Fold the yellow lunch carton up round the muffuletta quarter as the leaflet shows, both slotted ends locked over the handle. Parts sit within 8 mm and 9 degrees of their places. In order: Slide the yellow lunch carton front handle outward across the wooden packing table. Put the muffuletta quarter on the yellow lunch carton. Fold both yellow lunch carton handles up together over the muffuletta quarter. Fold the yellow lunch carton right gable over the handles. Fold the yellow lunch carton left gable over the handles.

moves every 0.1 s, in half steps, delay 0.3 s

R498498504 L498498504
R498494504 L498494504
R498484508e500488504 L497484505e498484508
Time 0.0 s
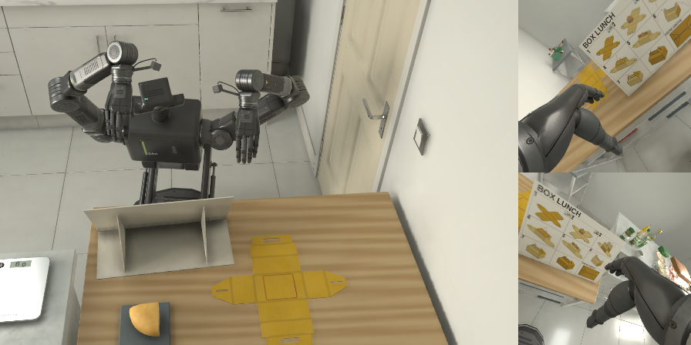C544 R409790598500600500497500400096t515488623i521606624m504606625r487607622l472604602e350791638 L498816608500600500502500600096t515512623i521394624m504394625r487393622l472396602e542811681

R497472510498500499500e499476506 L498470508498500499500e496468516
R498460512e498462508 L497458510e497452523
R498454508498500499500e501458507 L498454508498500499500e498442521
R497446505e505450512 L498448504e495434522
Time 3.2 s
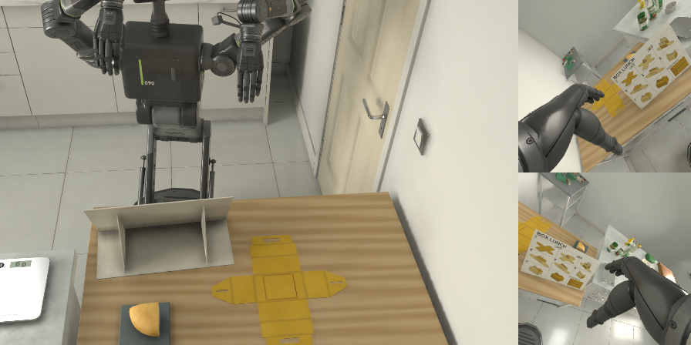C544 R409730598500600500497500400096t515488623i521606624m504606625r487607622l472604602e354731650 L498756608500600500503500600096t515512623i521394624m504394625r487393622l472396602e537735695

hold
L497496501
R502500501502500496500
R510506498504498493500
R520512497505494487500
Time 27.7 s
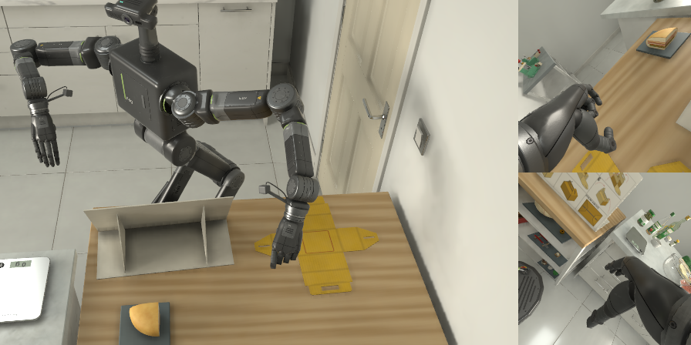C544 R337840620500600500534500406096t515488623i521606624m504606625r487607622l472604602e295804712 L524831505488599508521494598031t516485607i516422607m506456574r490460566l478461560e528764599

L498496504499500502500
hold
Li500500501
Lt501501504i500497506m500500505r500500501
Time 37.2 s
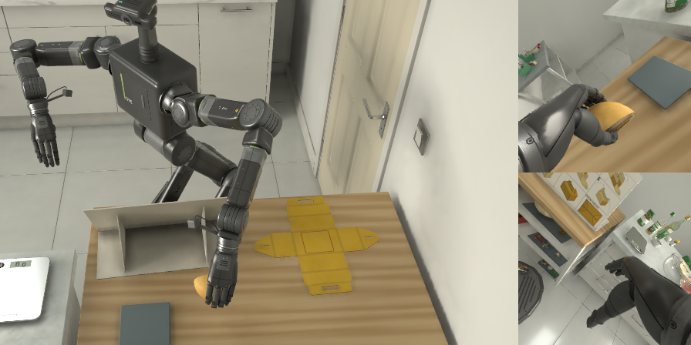C544 R337840620500600500534500406096t515488623i521606624m504606625r487607622l472604602e295803713 L484839484486599507508494599061t515490625i521416626m504413625r487412621l472413609e512759575

L596502553501502498500e535512553
L591506559e534512555
L590508566t500493499m500504500e533512558
L585512570e531514562
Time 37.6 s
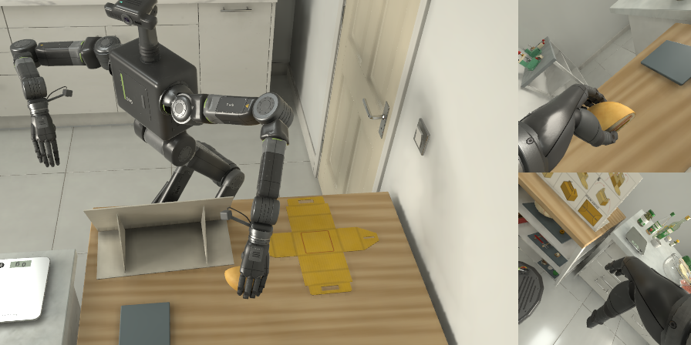C544 R337840620500600500534500406096t515488623i521606624m504606625r487607622l472604602e295804713 L505839493486599507508494599061t515490625i521416626m504413625r487412621l472413609e520761585

L579516573e528518562
L573518580e527518564
L570520582e525520568
L566522585500502500500i501502500e521520568
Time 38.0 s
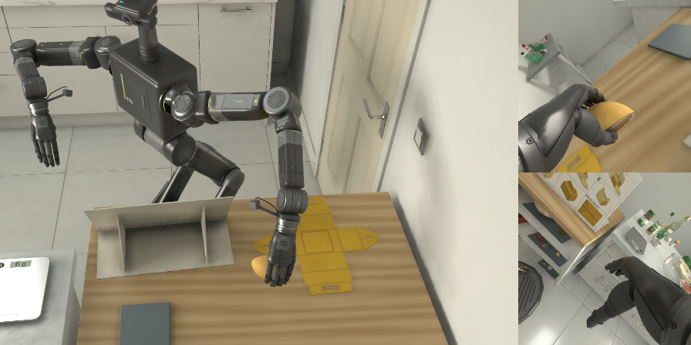C544 R337840620500600500534500406096t515488623i521606624m504606625r487607622l472604602e295804713 L521841503487599507509494599060t515490624i521416626m504413626r487412621l472413609e527763597

L561526585
L561526586
L561524586
L561524586
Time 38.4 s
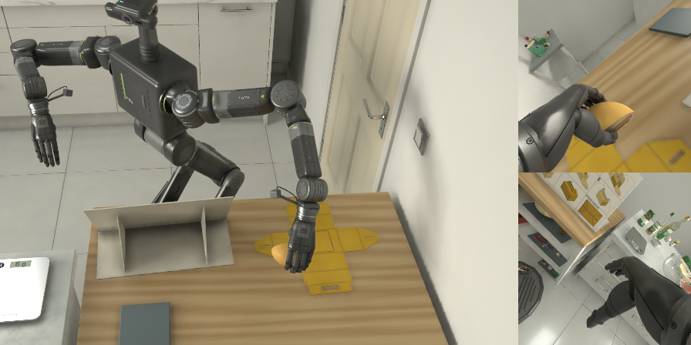C544 R337840621500600500534500406096t515488623i521606624m504606625r487607622l472604602e295803713 L538846521486599507510494599060t515489624i521416626m504413626r487412621l472413609e532767611

L561524586
L560526588e504530552
L558524583
L543518564
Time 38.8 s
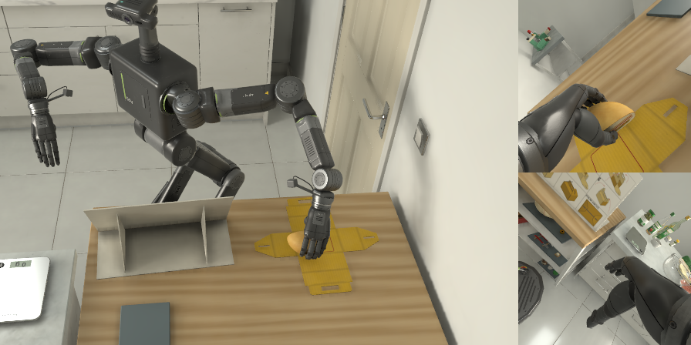C544 R337840621500600500534500406096t515488623i521606624m504606625r487607622l472604602e295804712 L550851537486599507510494599060t515489624i522416626m504413626r487412621l472413609e535774625

L527508539
L511502517
L502498505
hold
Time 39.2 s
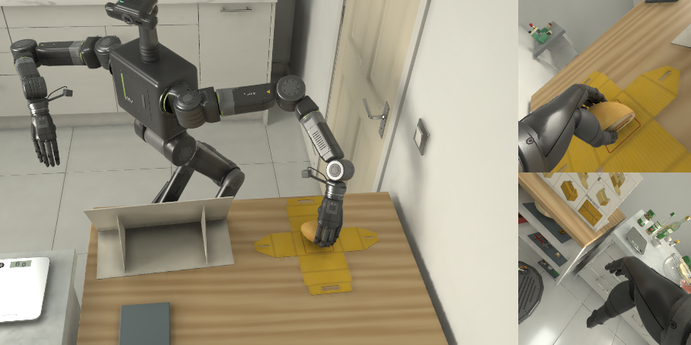C544 R337840621500600500534500406096t515488623i521606624m504606625r487607622l472604602e295804712 L563857555486599507510494599059t515489624i522416626m504413626r487412621l472413609e535780635

hold
hold
hold
hold
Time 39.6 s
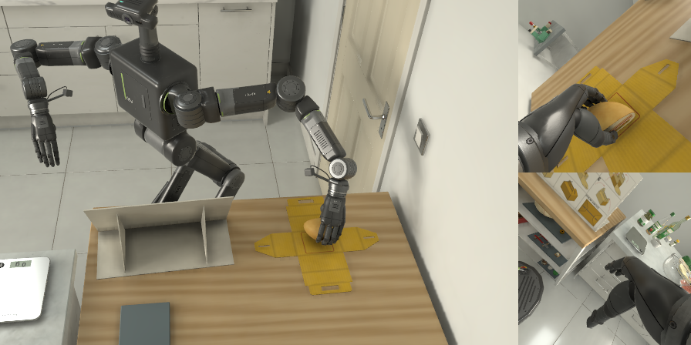C544 R337840620500600500534500406096t515488623i521606624m504606625r487607622l472604602e295804712 L564858557486599508510494599059t515489624i522416626m504413626r487412621l472413609e535781636

L495496497
hold
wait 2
L497506496501502498500
L499518493
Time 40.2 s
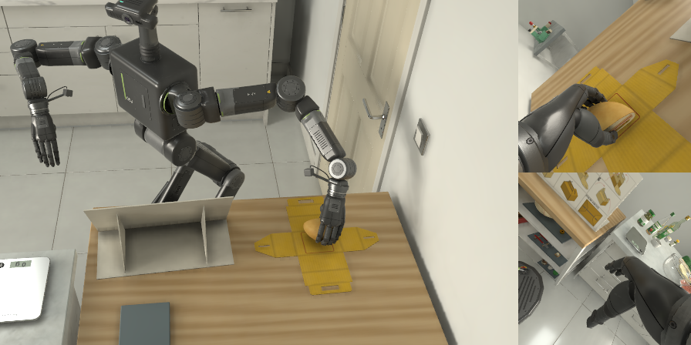C544 R337840620500600500534500406096t515488623i521606624m504606625r487607622l472604602e295804712 L564858557486599508510494599059t515489624i522416626m504413626r487412621l472413609e535781636

L499520493i499502500r500503500
L497514496
hold
L497500501
hold
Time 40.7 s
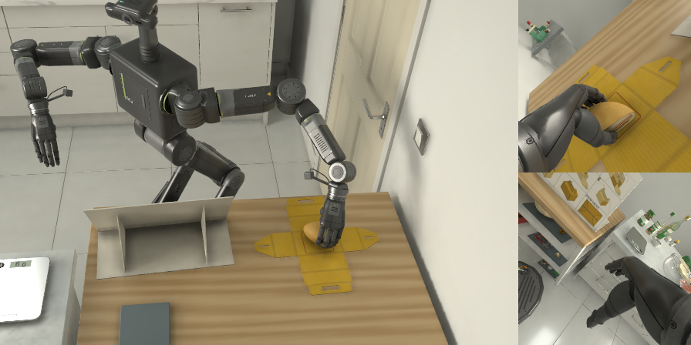C544 R337840620500600500534500406096t515488623i521606624m504606625r487607622l472604602e295804712 L564861556487599508511493599059t515489624i521417626m504413626r487412621l472413609e536783634

hold
hold
Lt500497500i500501500m500502500r500501500
Lt499500500i500499500m500500501r500499500
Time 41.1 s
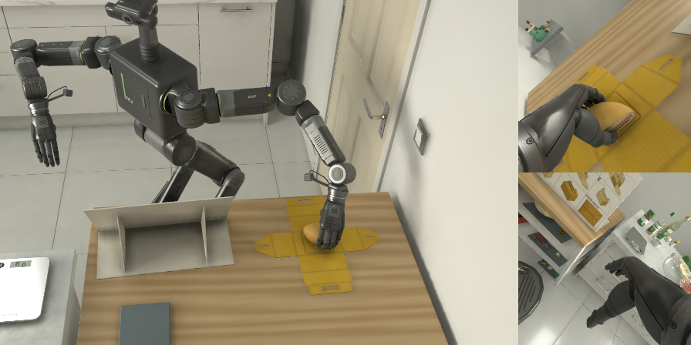C544 R337840621500600500534500406096t515488623i521606624m504606625r487607622l472604602e295804712 L564862556487599508511493599059t515489624i521417626m504414626r487413621l472413609e536784634

Lt500501500m500499500l500499500
Lt500502500i500498500m500498500r500498500l500498500
Lt500502500i500497500m500497499r500498500l500498500
Lt500503500i500497500m500497500r500497500l500497499
Lt500509500i500492500m500492500r500492500l500493497
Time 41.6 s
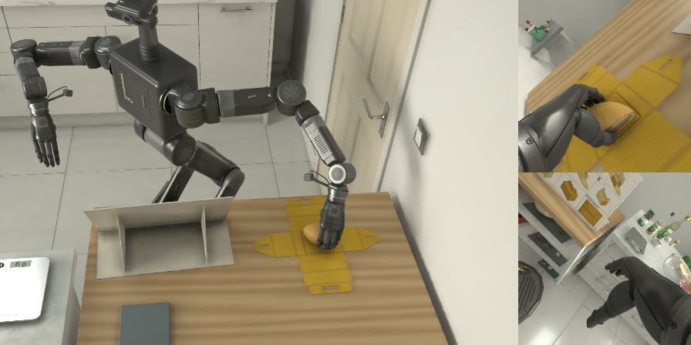C544 R337840621500600500534500406096t515488623i521606624m504606625r487607622l472604602e295804712 L564862556487599508511493599062t515491624i521416626m504413626r487412621l472412609e536784634

Lt500513500i500487500m500488500r500489500l501492497
Lt500513500i500487500m500489500r500488500
Lm500495500r500494500l500493497
Lr500499500l499494497
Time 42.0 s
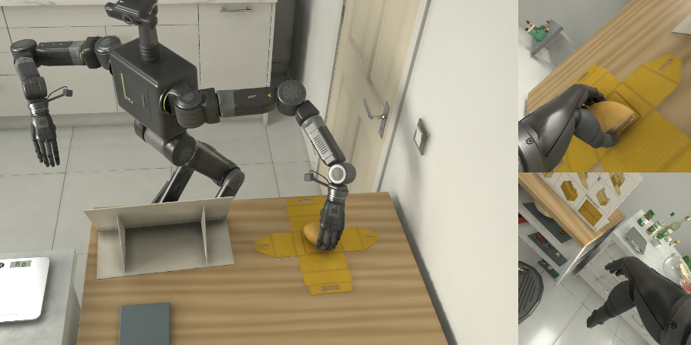C544 R337840620500600500534500406096t515488623i521606624m504606625r487607622l472604602e295804712 L564862556487599508511493599075t515498624i521409626m504406626r487405622l473408608e536784634

Lm501500499
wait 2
L496496500
hold
L497482501
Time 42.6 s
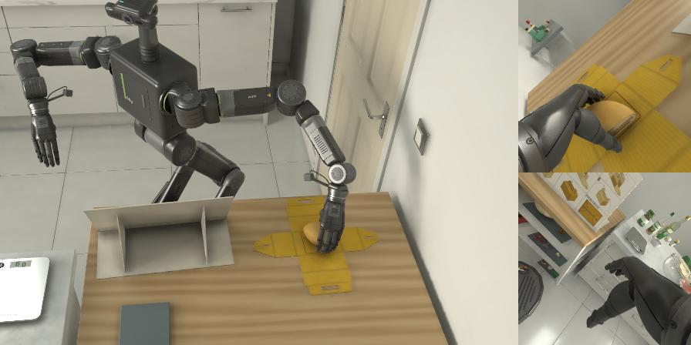C544 R337840620500600500534500406096t515488623i521606624m504606625r487607622l472604602e295804712 L564862556487599508511493599095t515509624i521398626m504398625r487398622l473401605e536784634

L498462499
L497440496500502500500e496464500
L495426488
L489414478500504500500
L477404467500506500500
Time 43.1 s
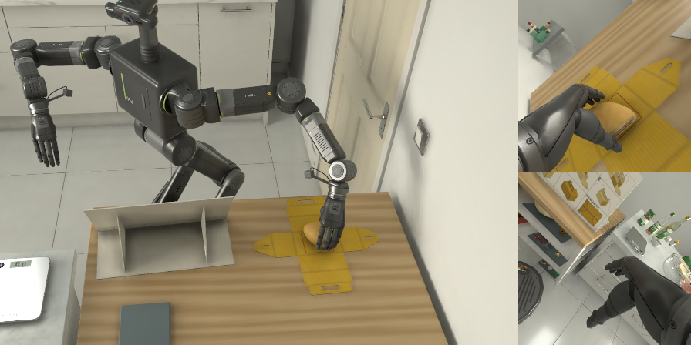C544 R337840620500600500534500406096t515488623i521606624m504606625r487607622l472604602e295804712 L564858556487599508511493599095t515508624i521398626m504398625r487398622l473401605e535782635

L466398462500510500500e488446480
L458396460502512501500e491456479
L456396459502514501500e492470480
L454396458500514500500e499494484
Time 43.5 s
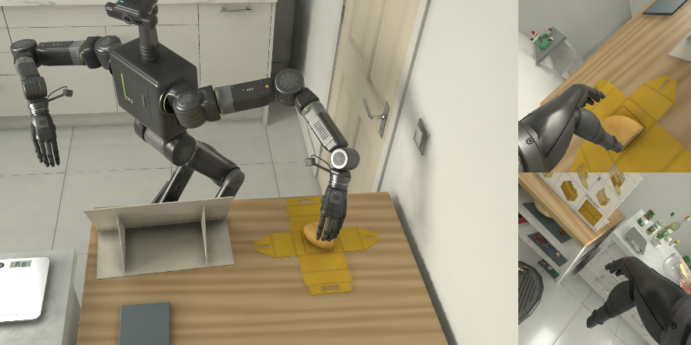C544 R337840621500600500534500406096t515488623i521606624m504606625r487607622l472604602e295804712 L562841551488599509514493599095t515508624i521398626m504398625r487398622l473401605e534773633

L456396459500514500500e502504479
L455394460499514502500e503508472
L448396466500514500500e503502470
L440398473500514500500e499496472
